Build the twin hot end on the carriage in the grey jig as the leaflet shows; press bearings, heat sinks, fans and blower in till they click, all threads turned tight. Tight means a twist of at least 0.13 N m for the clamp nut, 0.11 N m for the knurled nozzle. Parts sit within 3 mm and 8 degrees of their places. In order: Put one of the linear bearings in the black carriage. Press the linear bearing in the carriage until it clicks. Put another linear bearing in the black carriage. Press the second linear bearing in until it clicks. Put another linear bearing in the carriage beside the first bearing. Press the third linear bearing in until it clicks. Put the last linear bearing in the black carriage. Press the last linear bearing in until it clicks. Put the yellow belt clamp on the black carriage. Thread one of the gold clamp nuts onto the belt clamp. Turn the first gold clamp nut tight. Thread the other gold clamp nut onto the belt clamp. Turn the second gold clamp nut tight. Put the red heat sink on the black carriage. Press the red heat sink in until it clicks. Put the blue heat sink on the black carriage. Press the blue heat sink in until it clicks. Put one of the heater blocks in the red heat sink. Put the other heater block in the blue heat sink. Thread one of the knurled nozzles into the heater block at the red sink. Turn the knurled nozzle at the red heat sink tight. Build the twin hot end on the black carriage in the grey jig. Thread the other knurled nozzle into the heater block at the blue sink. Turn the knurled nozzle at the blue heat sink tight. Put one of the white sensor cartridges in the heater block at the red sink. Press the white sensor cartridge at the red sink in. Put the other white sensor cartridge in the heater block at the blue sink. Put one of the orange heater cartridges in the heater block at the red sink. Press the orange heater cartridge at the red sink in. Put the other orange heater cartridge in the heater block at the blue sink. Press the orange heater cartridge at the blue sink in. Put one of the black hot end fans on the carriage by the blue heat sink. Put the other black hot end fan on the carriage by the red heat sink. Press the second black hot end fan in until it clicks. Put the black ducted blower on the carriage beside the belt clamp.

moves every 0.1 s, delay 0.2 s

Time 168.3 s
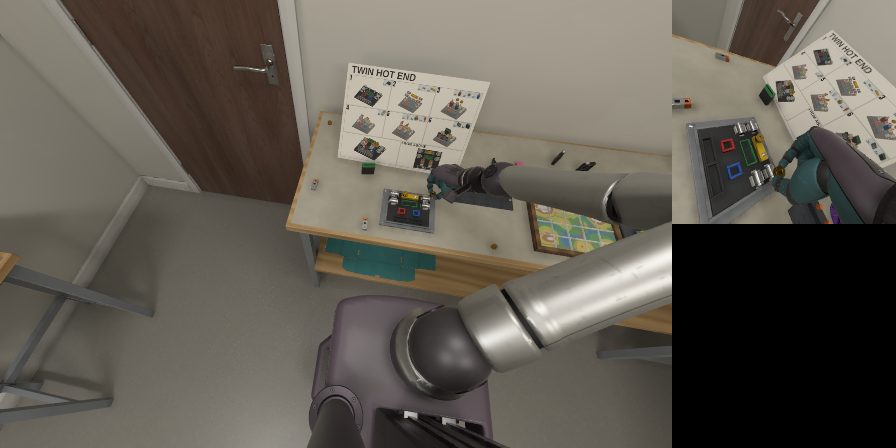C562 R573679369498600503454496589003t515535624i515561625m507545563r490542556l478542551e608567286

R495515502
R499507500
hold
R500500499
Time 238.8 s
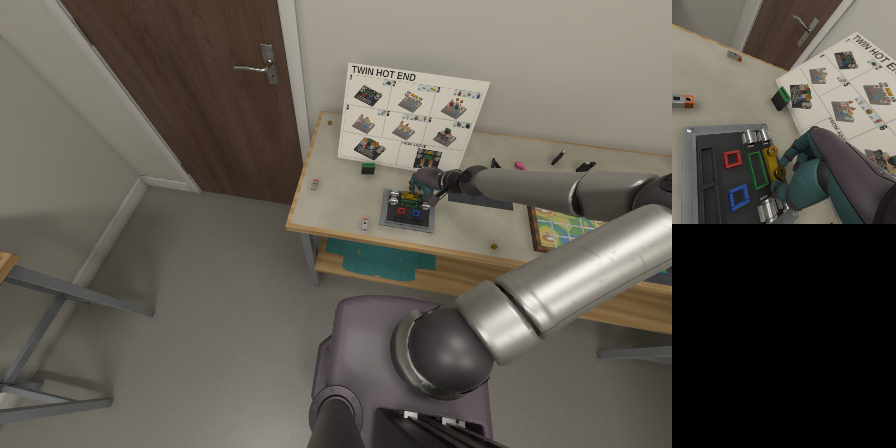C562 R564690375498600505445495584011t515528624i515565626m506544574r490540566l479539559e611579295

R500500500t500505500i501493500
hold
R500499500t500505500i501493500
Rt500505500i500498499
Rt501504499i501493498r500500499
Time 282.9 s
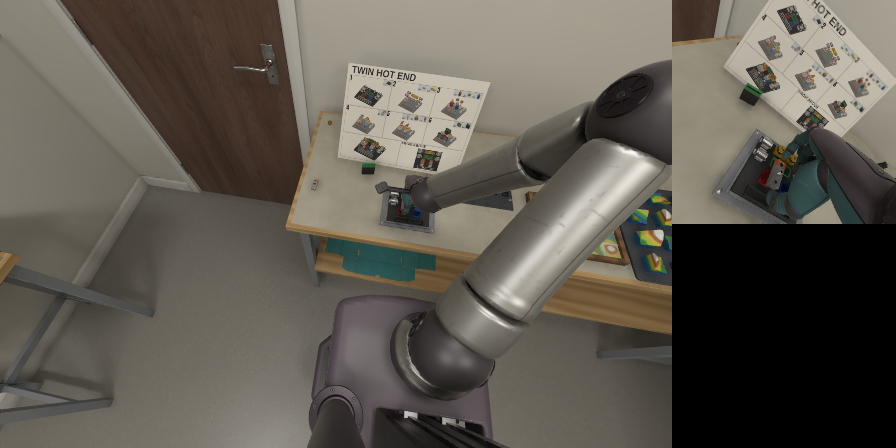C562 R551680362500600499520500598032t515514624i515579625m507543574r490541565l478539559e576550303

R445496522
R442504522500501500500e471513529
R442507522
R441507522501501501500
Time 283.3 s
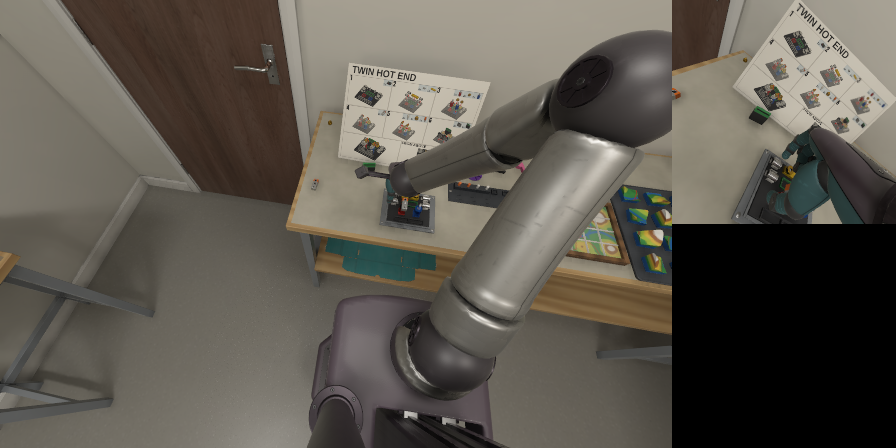C562 R537673369500600499521500598032t515514624i515579625m507543574r490540566l478539559e562546306

R442507522
R442508522500501500500
R442508522500501500500
R442508522500501500500
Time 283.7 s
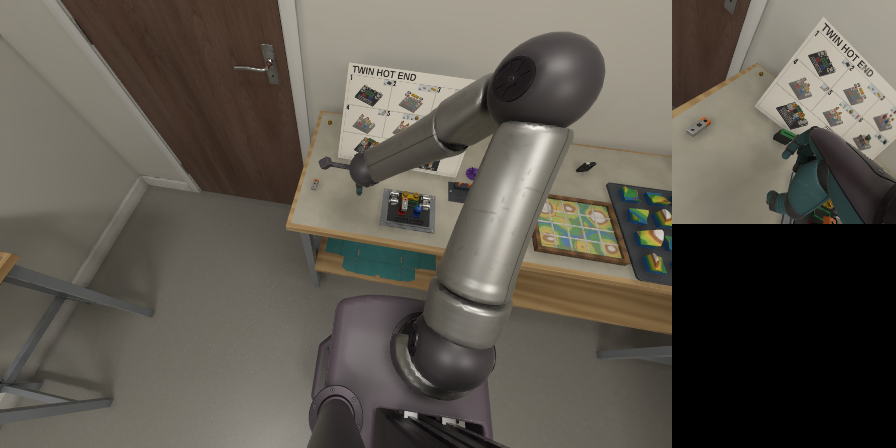C562 R519676376500600500522500598032t515514624i515579625m507543574r490540566l478539559e552552317

R443510522e470530525
R448515521501501500500e470534525
R455522518
R469526511
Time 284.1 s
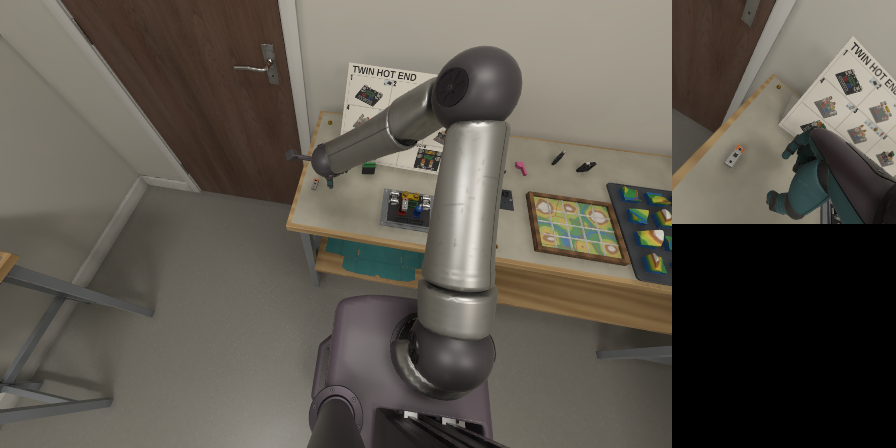C562 R498679384500600499523501597032t515514624i515579625m507543574r490540566l478539559e541561326

R484525505
R495517501
hold
hold
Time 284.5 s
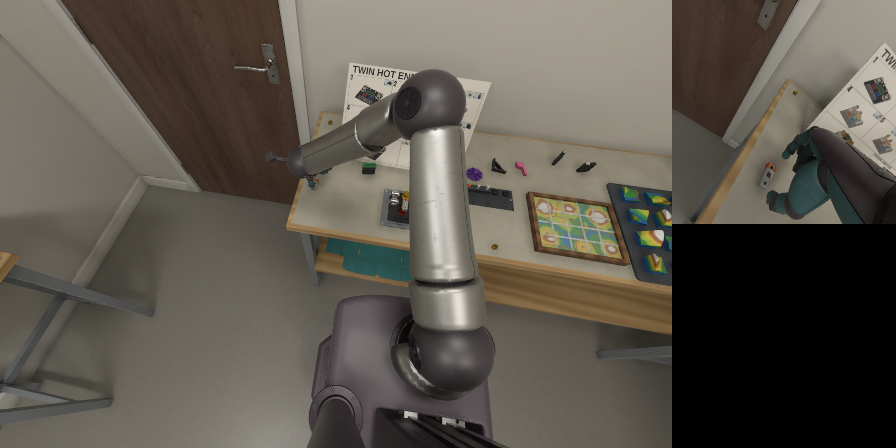C562 R482688391500600500524500597032t515514624i515579625m507543574r490540566l478539559e532573333

hold
R501506499500502501500
R501512499
R501515499500502500500
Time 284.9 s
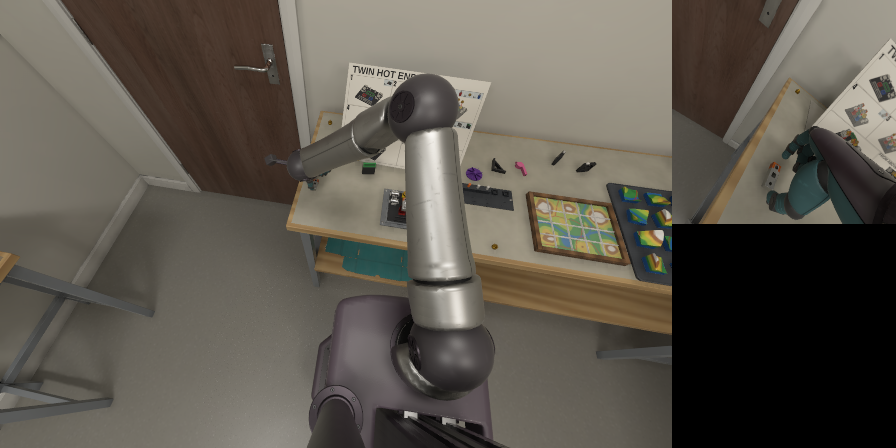C562 R482690391500600500524500597032t515514624i515579625m507543574r490540566l478539559e531574334

R500512500500501500500
R500508499
hold
hold
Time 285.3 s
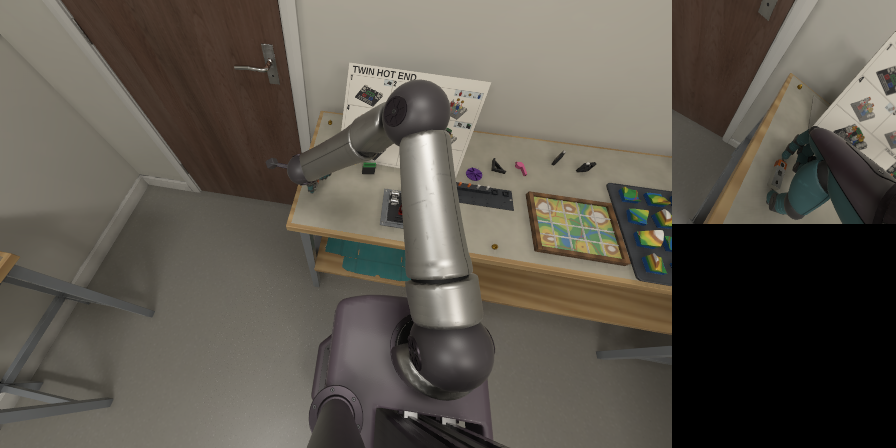C562 R482696391500600500526500597032t515514624i515579625m507543574r490540566l478539559e530578335

hold
Rt500505500i500495500
hold
Rt500505500i500495500
Rt500504500i500495500
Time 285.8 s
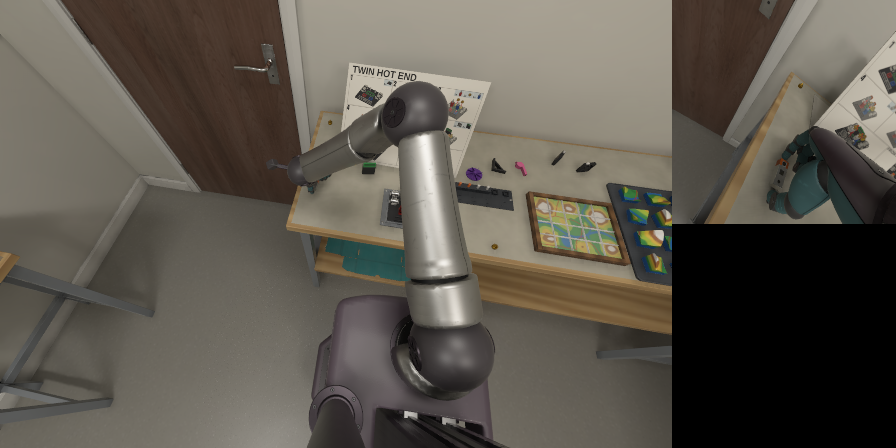C562 R482696391500600500526501597031t515515624i515578625m507543574r490540566l478539559e530578336

Rt500504500i500495500
Rt500504500i500495500
Ri500496499
Rt501511497i501489497m500500498r500500498l501500499
Rt501519495i502481495m500500497r500500497l501500497
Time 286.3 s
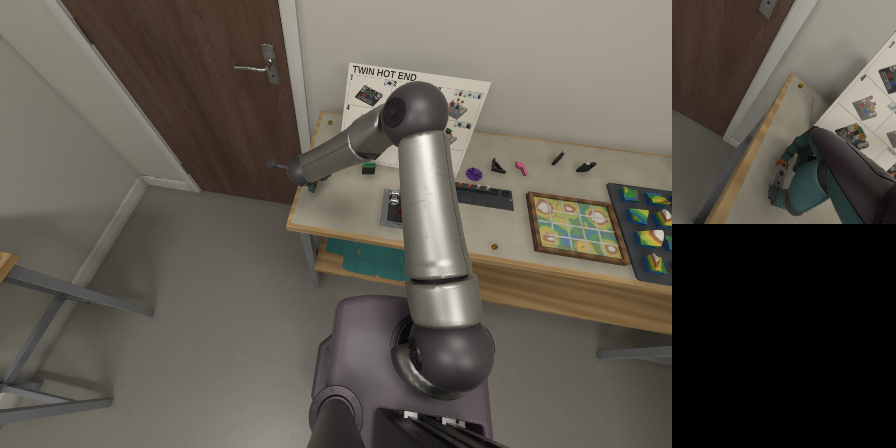C562 R482696391500600500526501597022t515520625i515572626m507543574r490540566l478539559e530578336

Rt502522494i503480494m500500497
Ri503479494m500500497r500500497
Rm500500497r500500497l500500498
Rm500500497l500500498
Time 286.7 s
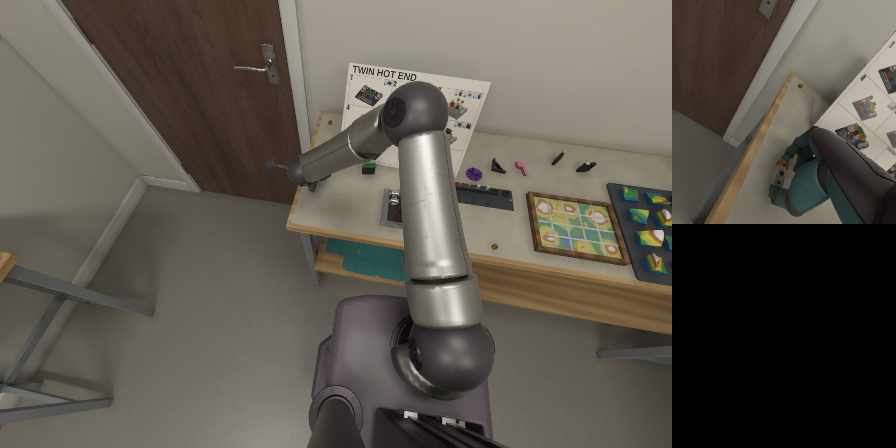C562 R482696391500600500526501597020t515522624i515570625m507543571r490540563l479540557e530578336

Rm500500497r500500497l500500498
Rm500500497l500501498
Rm500500497r500501497l500501498
R502497499
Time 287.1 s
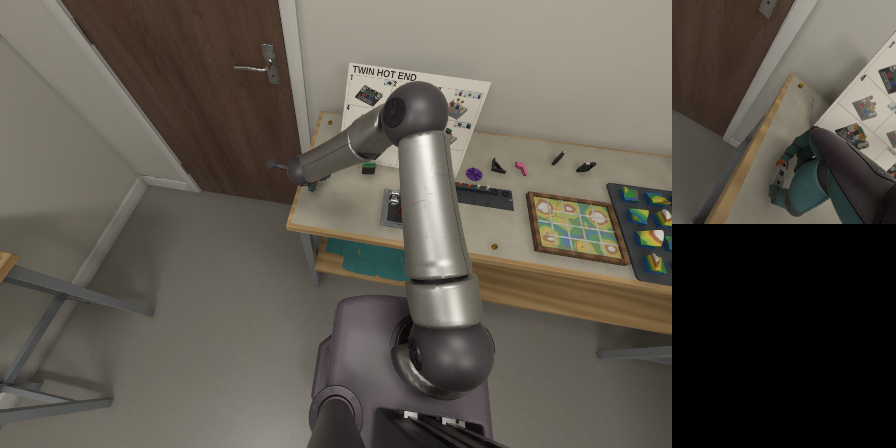C562 R482696391500600500526501597020t515522624i515570625m507543567r490540560l479540554e530578336

R505488498t501521495m500501498l500501498
R510479496m500501498r499501499
R523472490500499500500
R537471485
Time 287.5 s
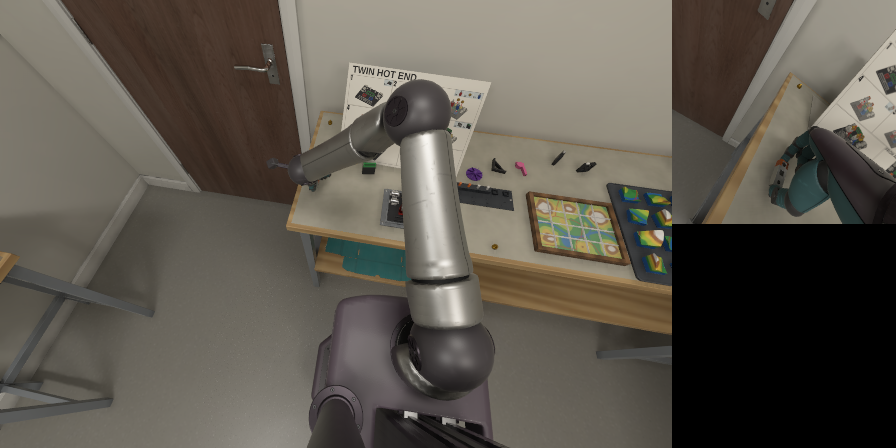C562 R483694391500600500526500597020t515522624i515570625m507544564r490541557l478541552e530577335

R549475481500499500500m500501499r500501499
R555479479500499500500
R557483477500499500500
R558483477500499500500
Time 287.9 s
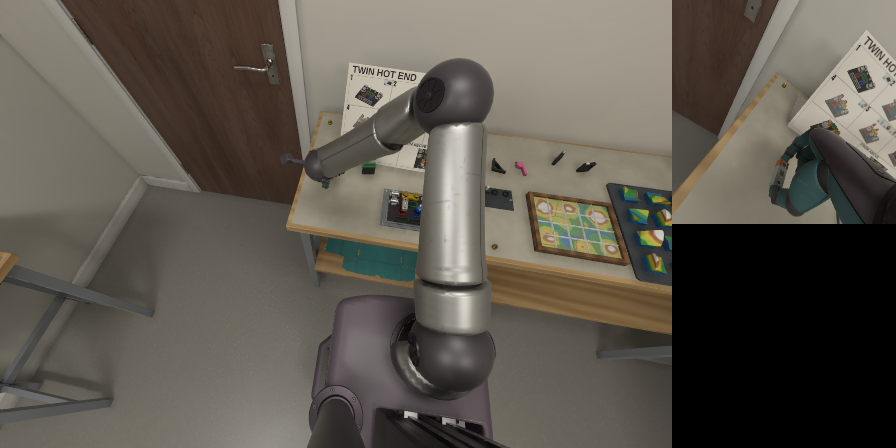C562 R496685386500600500525500597021t515522624i515570625m507545563r490542557l478541551e538566330

R558484477500499500500
R558484477e532475470
R558484477499499500500e531476468
R558484477499499500500
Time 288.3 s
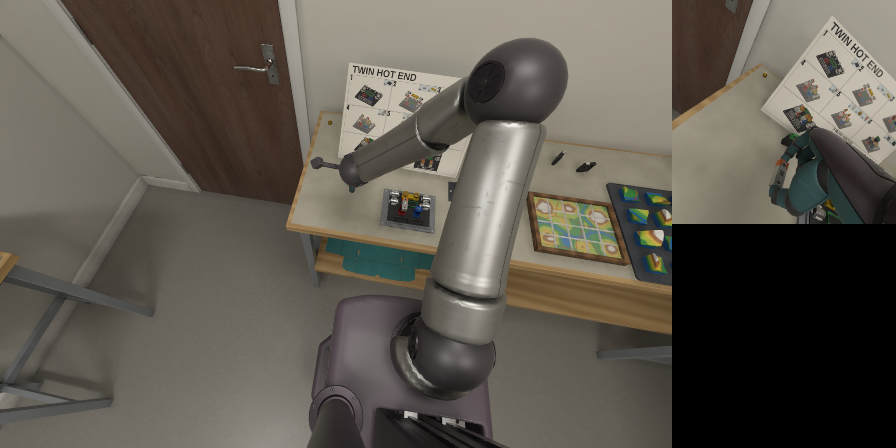C562 R516679378500600500523500597021t515522624i515570625m507545562r490542556l478541551e550555320

R558484477500498500500
R558484477
R558485477
R558488477499499499500e524486464
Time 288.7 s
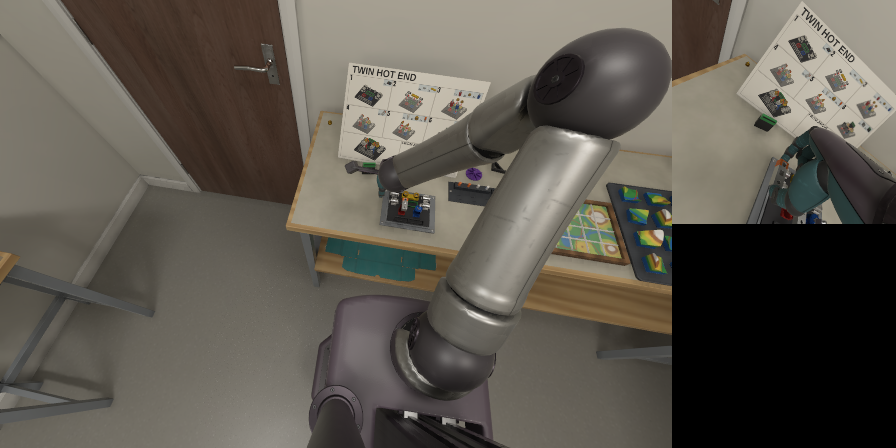C562 R536673370499600500522500598021t515522624i515570625m507545562r490542556l478541551e560547308

R555496478e530495472
R548506481500499500500e536504481
R532515487e535513495
R516520493e530518506
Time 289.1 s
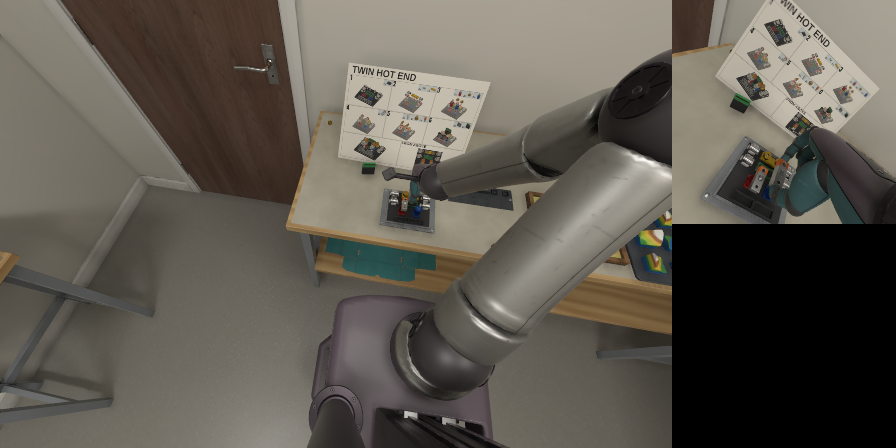C562 R557670363500600499521501598021t515522624i515570625m507545562r490542556l478541551e569542296

R505515498
R501508499
hold
hold
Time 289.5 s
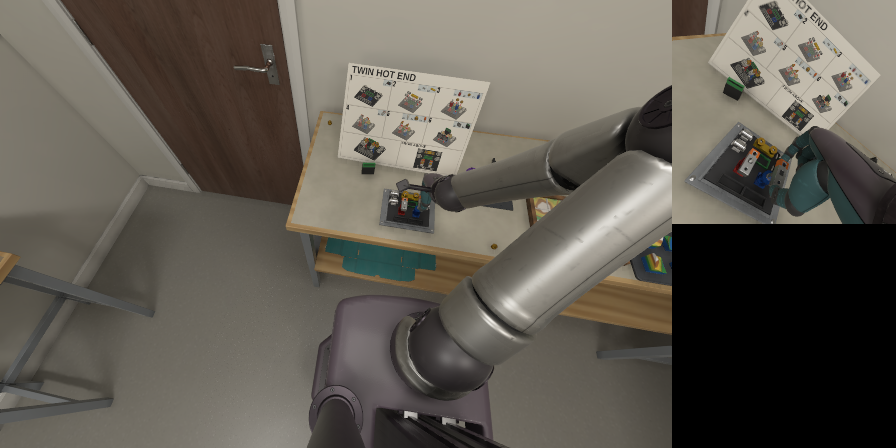C562 R563676360500600500520500598021t515522624i515570625m507545562r490542556l478541551e579547295

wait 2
R500499500
R500499500500500499500
R500501501
R500503500
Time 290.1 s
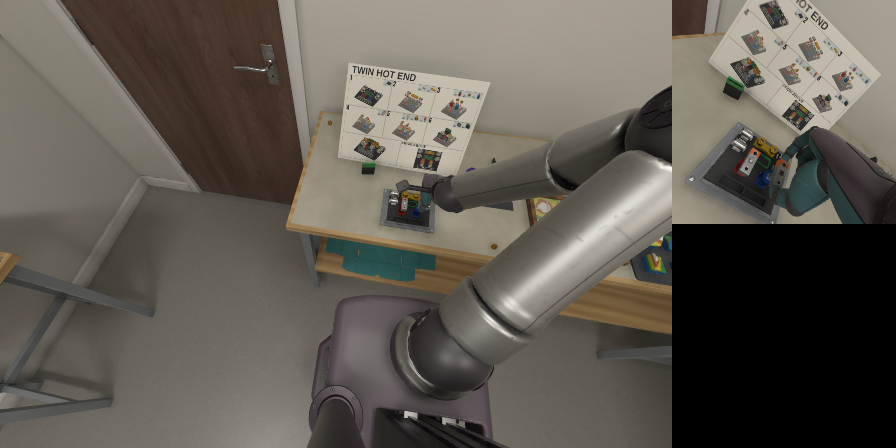C562 R563677360500600500520500598021t515522624i515570625m507545562r490542556l478541551e580547296

R500505500
R501505499
R500505499
R500505499
